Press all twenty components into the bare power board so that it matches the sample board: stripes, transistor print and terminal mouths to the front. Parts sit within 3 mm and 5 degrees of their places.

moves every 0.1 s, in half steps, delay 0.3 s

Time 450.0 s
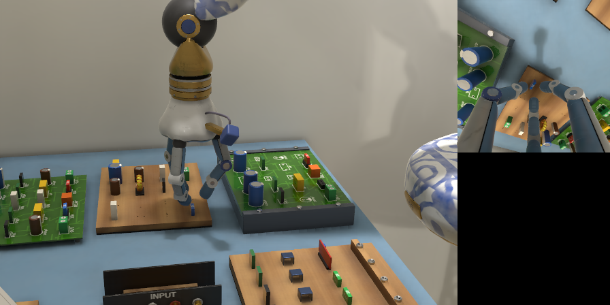C522 R487601458500600500401500485023t500481647i517510646m483510647e552489460

R500520500t500501500i500500501m500500501
R500512500t500504501i497499501m503498501
Rt500503501i497499501
Rt500504500i496498500m504498500
Rt500506500i495497500m505497500
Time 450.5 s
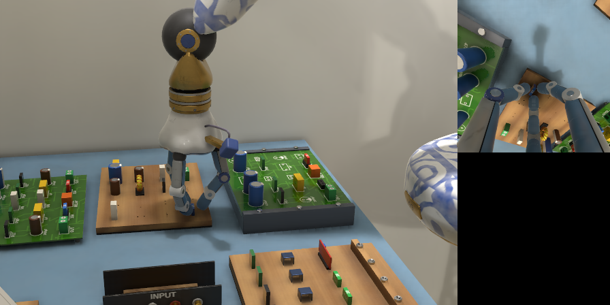C522 R487606458500600500401500485015t500485646i514508646m487508646e550491460

Rt500501500i495497500m505497500
Rt500503498i496497497m504497497
Rt500507496i492494494m508494494
Rt500512493i488492491m511493491
Rm509493494
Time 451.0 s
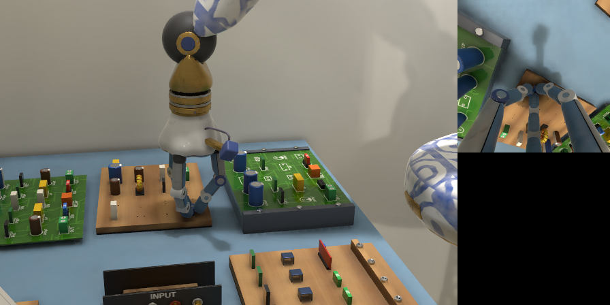C522 R487607458500600500401500485007t500489648i510506648m490506648e550492460

Rt500510495i494494496m505494496
Rt500508497i497495498m503495498
R500496500t500508496
R503476501i497494497m503494497
R508452502
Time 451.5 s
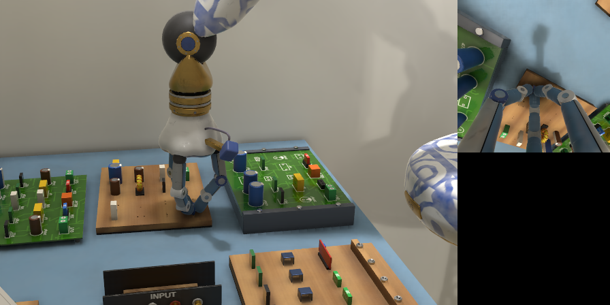C522 R487607458500600500401500485002t500489646i506505645m494505645e550492460

R531432510
R557426517500498500500
R584446524t500510495i497493497m503493497
R603472530t500511494i495492496
R610492533t500512493i494491495m505491495
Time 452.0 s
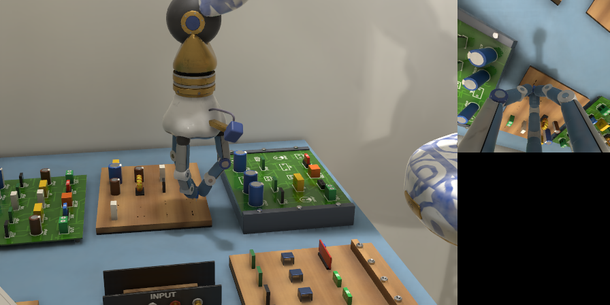C522 R489598459500600500401500485003t500489647i507505645m494505645e555486461

R612498534501498497500
R612504534
R610512533t500512494m505491496
R595528528
R576538522501498497500
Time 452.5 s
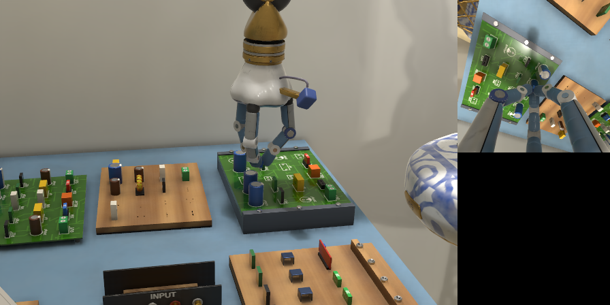C522 R515590466499600500401499484002t500489646i507505645m494504645e576472466

R546532513
R520520507t500511494i497493497m502493497
R505510502t500510495i499493498m500494498
Ri499494498
R500500500
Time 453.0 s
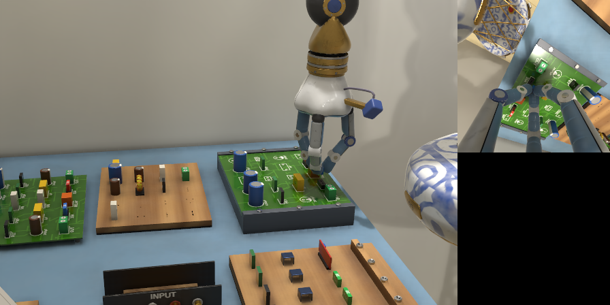C522 R537597472499600500402499482002t500488646i507504645m494504645e585468470

hold
hold
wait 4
R499500498504502498500
R499502498507504496500
R499502498
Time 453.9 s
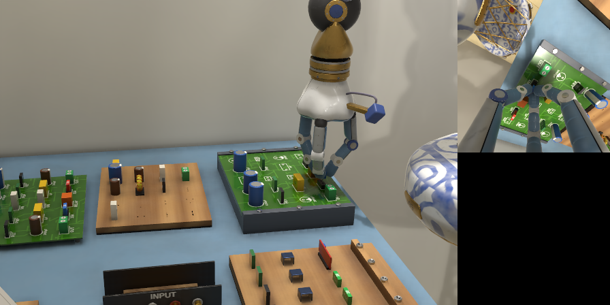C522 R538598473500600500402500482003t500488646i507505645m493504645e584468470

R499504498503502496500
R500506500
R499508498t500511494m500494499
R500508500t500509495i493495495m508495495
R500508500t500510495i491494494m509494494
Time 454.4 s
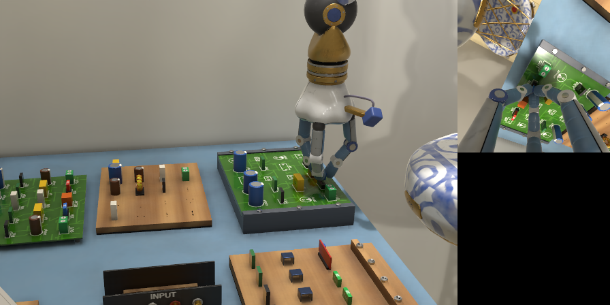C522 R538599472503600503401504485003t500488646i507505645m493505645e582469468

R500508500t500511495i490493494m510493494
Ri491493494m509493494
hold
hold
hold
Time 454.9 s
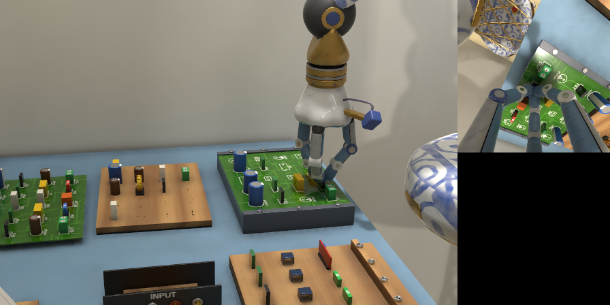C522 R538600472503600504401504484002t500489646i506505644m494505644e581469468

R500500500
R500498500
R500496500
R499494503t500507496i495495497m504494497
hold
hold
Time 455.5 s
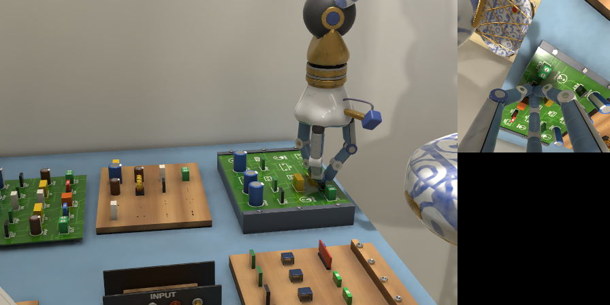C522 R538600472503600504401504485002t500489646i506505644m494505644e581469468

R500502500
R500506500
R500508500
R500508500t500509496i494494496m506494496
Rt500510496i492494495m507493495
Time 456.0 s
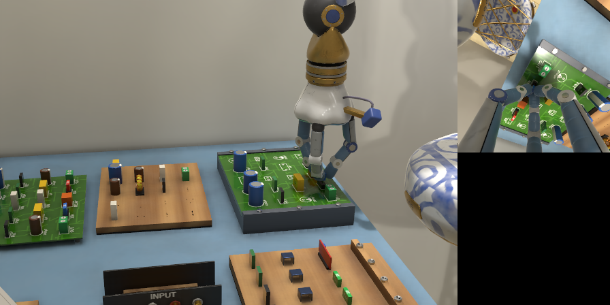C522 R538599472503600503401504484002t500488646i507505645m494505645e582469468

R500506500t500511495i491493494m508492494
hold
hold
hold
Rt500515492i487490491m513489491
R500508500t500516492i486489490m514489490
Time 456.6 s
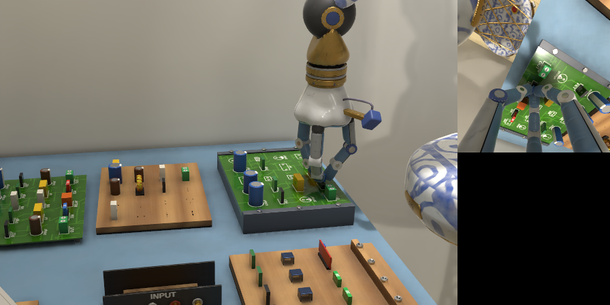C522 R538600472503600503401504484002t500489646i506505644m494505644e581469468

Rt500516491i486489489
R501508502i485490489m513488489
R501510502
hold
Rm515490489
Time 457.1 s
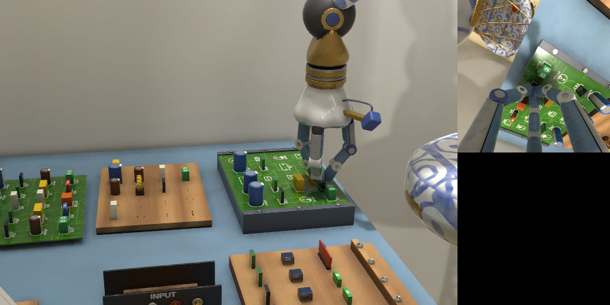C522 R538600472503600503401503484001t500489646i506504644m495504644e581469468

hold
hold
Rt500515492
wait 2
R500510500
R500512500
R500512500
R500510500
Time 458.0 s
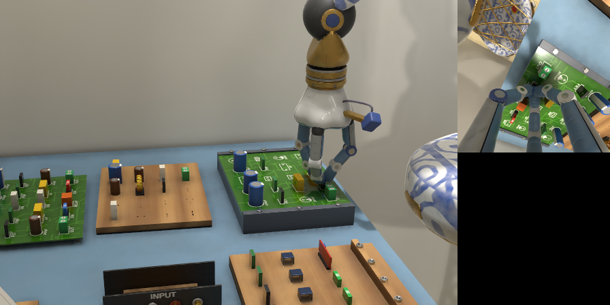C522 R538600472503600503401503484001t500489646i506505644m495505644e580470468

hold
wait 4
R501508502t500508496i492495495m508495495
R501504502t500501500i499500500m501500500
R500502500t500499500i501500500m499500500
R500498500t500498500i501500500m499500500
